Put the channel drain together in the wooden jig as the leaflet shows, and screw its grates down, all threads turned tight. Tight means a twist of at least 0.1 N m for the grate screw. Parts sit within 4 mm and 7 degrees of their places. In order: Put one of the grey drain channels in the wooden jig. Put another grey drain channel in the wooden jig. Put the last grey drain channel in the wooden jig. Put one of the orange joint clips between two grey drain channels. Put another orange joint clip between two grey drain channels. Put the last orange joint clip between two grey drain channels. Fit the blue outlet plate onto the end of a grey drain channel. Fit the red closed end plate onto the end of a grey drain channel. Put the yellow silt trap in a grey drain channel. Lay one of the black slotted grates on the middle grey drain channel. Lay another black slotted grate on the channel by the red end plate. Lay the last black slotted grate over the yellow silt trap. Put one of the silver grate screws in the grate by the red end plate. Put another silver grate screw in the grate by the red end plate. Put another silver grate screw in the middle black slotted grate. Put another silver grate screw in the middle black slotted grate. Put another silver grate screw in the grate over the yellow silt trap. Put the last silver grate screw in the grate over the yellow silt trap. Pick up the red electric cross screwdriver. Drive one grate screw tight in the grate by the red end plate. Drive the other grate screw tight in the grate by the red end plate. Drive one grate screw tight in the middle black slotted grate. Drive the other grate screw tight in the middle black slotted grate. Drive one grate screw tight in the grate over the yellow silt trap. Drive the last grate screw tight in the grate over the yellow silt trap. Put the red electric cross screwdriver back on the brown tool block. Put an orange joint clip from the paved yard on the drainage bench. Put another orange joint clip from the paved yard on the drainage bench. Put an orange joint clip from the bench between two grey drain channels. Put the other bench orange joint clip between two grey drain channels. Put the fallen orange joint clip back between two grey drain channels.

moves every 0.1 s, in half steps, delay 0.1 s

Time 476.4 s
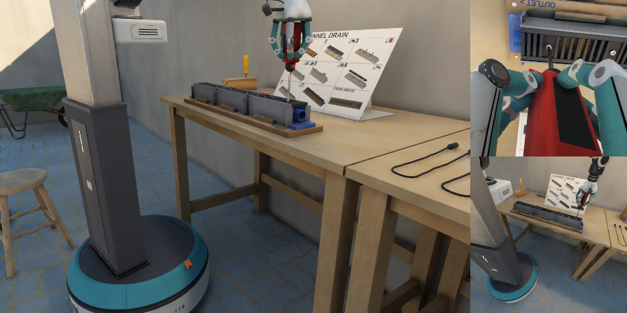C520 R540508486503600507527493596039t500479644i525494645m518527648r482523646l486485641e459395523

hold
R495516505
R495518505500502500500
hold
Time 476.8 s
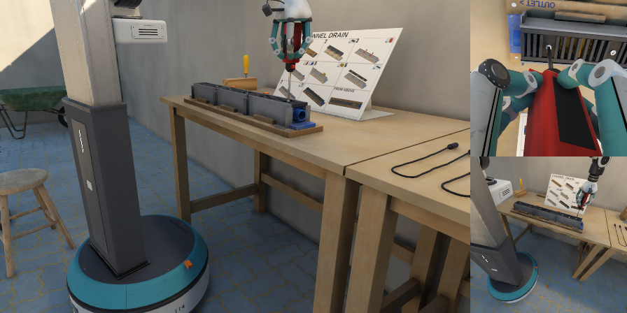C520 R540508486503600506527493596039t500479644i525494645m518527648r482523646l486485641e459395523

hold
hold
R498516507500502502500
hold
